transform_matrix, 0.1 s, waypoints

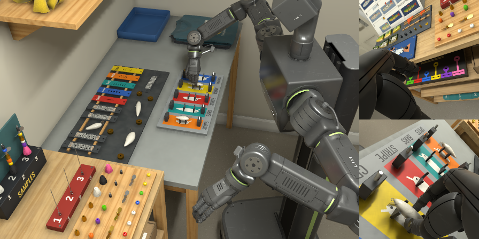R 310 -447 864, -3 -1 -100, 29 96 -1, 5, tips 14 27 104, 14 51 105, 6 38 53, -9 36 47, -18 35 43. L 381 389 1073, 0 0 -100, -99 -17 0, 81, tips 13 10 103, 18 -89 104, 3 -90 105, -11 -90 102, -24 -88 86. Base. Camera 519 1006 1963, -7 -74 -67, -99 11 -2
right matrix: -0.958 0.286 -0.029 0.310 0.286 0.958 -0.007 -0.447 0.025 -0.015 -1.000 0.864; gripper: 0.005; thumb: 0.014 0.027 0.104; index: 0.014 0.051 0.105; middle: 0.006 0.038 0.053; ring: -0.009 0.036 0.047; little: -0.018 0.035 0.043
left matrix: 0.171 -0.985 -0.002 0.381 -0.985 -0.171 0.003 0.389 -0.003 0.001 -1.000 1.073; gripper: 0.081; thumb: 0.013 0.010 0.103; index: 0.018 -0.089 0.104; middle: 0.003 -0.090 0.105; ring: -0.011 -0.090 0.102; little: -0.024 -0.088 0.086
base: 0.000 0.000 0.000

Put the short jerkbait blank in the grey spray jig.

right matrix: -0.957 0.286 -0.042 0.310 0.286 0.958 -0.004 -0.447 0.039 -0.015 -0.999 0.864; gripper: 0.007; thumb: 0.015 0.025 0.104; index: 0.014 0.052 0.105; ring: -0.009 0.036 0.046; little: -0.018 0.034 0.044
left matrix: 0.171 -0.985 -0.001 0.381 -0.985 -0.171 0.003 0.390 -0.003 0.001 -1.000 1.072
